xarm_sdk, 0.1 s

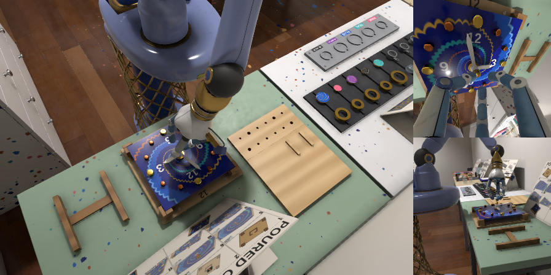R 409 -166 108, -16 -39 -91, -35 -84 42, 26, tips 0 -21 147, 18 11 147, -18 11 147. Base. Camera 721 -294 715, -41 29 -86, 55 83 1
arm.set_servo_cartesian([408.5, -165.9, 107.5, 155.0, -0.1, -22.6])
arm.set_gripper_position(153)
arm.move_thumb(0.0, -20.5, 146.9)
arm.move_index(18.2, 10.6, 146.7)
arm.move_middle(-17.9, 10.7, 146.5)
base.move(0.0, 0.0, 0.0)

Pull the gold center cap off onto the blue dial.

arm.set_servo_cartesian([407.8, -166.6, 108.3, 155.4, -0.4, -7.6])
arm.set_gripper_position(156)
arm.move_thumb(0.0, -21.2, 146.6)
arm.move_index(18.7, 10.6, 146.6)
arm.move_middle(-18.7, 10.9, 146.5)
